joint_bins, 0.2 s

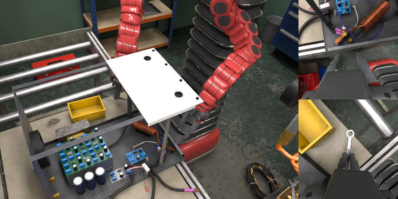R joints -4 27 -21 -10 -22 -16 111, 543 79 66, 11 -14 -98, -76 -65 1, 10. L joints 41 -2 29 28 70 -25 -27, 391 411 96, 42 -4 -91, -9 -100 0, 45. Torso joints 833. Camera 856 864 916, -37 -59 -72, -87 48 6

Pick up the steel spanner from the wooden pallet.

138 123 133 140 150 114 88 0 128 128 128 128 128 128 128 143 128
